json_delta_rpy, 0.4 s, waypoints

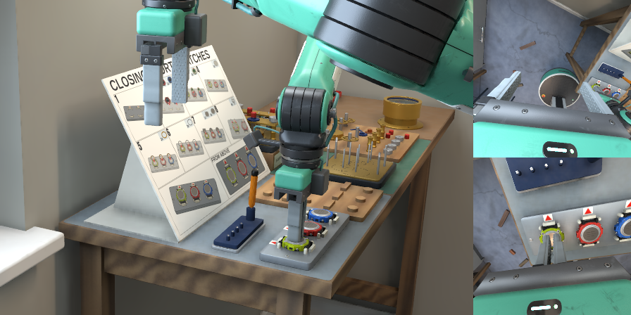R 482 -55 40, 0 0 -100, -21 -98 0, 6. L 628 217 308, 0 0 -100, 0 -100 0, 110. Base. Camera 373 1141 545, 17 -94 -30, -98 -19 4

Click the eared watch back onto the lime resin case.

{"right": {"position": {"x": 19.8, "y": -1.0, "z": 16.4}, "rotation": {"roll": 0.3, "pitch": -0.1, "yaw": -13.7}, "grip": 0.07}, "left": {"position": {"x": 0.5, "y": 0.4, "z": 0.4}, "rotation": {"roll": 0.0, "pitch": 0.1, "yaw": 0.0}}, "base": {"forward": 0.1, "left": 0.1, "turn_left": 0.0}}
